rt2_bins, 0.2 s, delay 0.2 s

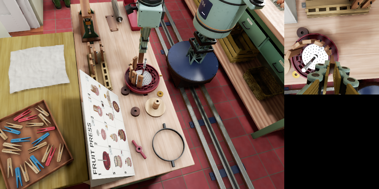R 671 376 195, -1 -1 -100, -21 -98 1, 9. Camera 889 945 816, -21 -45 -87, -96 25 11

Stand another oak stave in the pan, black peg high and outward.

0 128 128 124 130 127 139 254
